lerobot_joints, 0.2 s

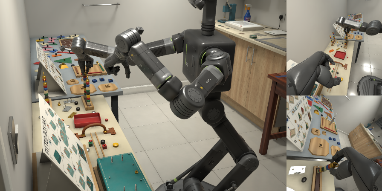R joints 72 8 -14 36 -22 -114 96, 608 -365 184, 0 0 -100, -31 -95 0, 14, tips 14 33 124, 24 61 126, 6 62 125, -10 43 56, -22 42 51. L joints 75 52 -38 99 103 -91 15, 431 203 375, -27 -28 -92, -76 65 2, 29, tips 15 -16 124, 15 -78 125, 6 -44 74, -10 -41 66, -22 -39 59. Torso joints 344. Base. Camera 524 1438 826, -14 -90 -41, -99 15 1
{"right_j1.pos": 71.7, "right_j2.pos": 7.9, "right_j3.pos": -13.5, "right_j4.pos": 35.7, "right_j5.pos": -22.4, "right_j6.pos": -113.9, "right_j7.pos": 96.2, "right_grip.pos": 15, "right_thumb_x.pos": 14.4, "right_thumb_y.pos": 32.7, "right_thumb_z.pos": 124.0, "right_index_x.pos": 24.0, "right_index_y.pos": 61.4, "right_index_z.pos": 125.7, "right_middle_x.pos": 5.8, "right_middle_y.pos": 62.3, "right_middle_z.pos": 124.9, "right_ring_x.pos": -10.0, "right_ring_y.pos": 43.2, "right_ring_z.pos": 55.7, "right_little_x.pos": -21.7, "right_little_y.pos": 41.7, "right_little_z.pos": 51.0, "left_j1.pos": 74.6, "left_j2.pos": 52.2, "left_j3.pos": -38.5, "left_j4.pos": 99.3, "left_j5.pos": 103.1, "left_j6.pos": -91.4, "left_j7.pos": 14.7, "left_grip.pos": 30, "left_thumb_x.pos": 15.0, "left_thumb_y.pos": -16.3, "left_thumb_z.pos": 124.4, "left_index_x.pos": 14.9, "left_index_y.pos": -77.6, "left_index_z.pos": 125.3, "left_middle_x.pos": 6.2, "left_middle_y.pos": -43.6, "left_middle_z.pos": 74.1, "left_ring_x.pos": -10.0, "left_ring_y.pos": -40.7, "left_ring_z.pos": 65.6, "left_little_x.pos": -21.7, "left_little_y.pos": -38.6, "left_little_z.pos": 59.3, "t1.pos": 343.7, "forward.pos": 0.0, "left.pos": 0.0, "turn_left.pos": 0.0}

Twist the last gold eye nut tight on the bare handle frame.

{"right_j1.pos": 71.7, "right_j2.pos": 8.0, "right_j3.pos": -13.6, "right_j4.pos": 35.7, "right_j5.pos": -22.3, "right_j6.pos": -113.9, "right_j7.pos": 96.0, "right_grip.pos": 0, "right_thumb_x.pos": 16.3, "right_thumb_y.pos": 41.7, "right_thumb_z.pos": 122.0, "right_index_x.pos": 23.0, "right_index_y.pos": 56.4, "right_index_z.pos": 124.7, "right_middle_x.pos": 5.8, "right_middle_y.pos": 59.3, "right_middle_z.pos": 123.9, "right_ring_x.pos": -10.1, "right_ring_y.pos": 43.5, "right_ring_z.pos": 55.5, "right_little_x.pos": -21.2, "right_little_y.pos": 41.1, "right_little_z.pos": 51.7, "left_j1.pos": 74.6, "left_j2.pos": 52.2, "left_j3.pos": -38.5, "left_j4.pos": 99.3, "left_j5.pos": 103.1, "left_j6.pos": -91.4, "left_j7.pos": 14.7, "left_grip.pos": 31, "left_thumb_x.pos": 15.1, "left_thumb_y.pos": -15.9, "left_thumb_z.pos": 124.4, "left_index_x.pos": 15.0, "left_index_y.pos": -77.5, "left_index_z.pos": 125.3, "left_middle_x.pos": 6.1, "left_middle_y.pos": -43.5, "left_middle_z.pos": 73.7, "left_ring_x.pos": -10.0, "left_ring_y.pos": -40.6, "left_ring_z.pos": 65.2, "left_little_x.pos": -21.5, "left_little_y.pos": -38.6, "left_little_z.pos": 59.3, "t1.pos": 343.7, "forward.pos": -0.1, "left.pos": 0.0, "turn_left.pos": 0.0}
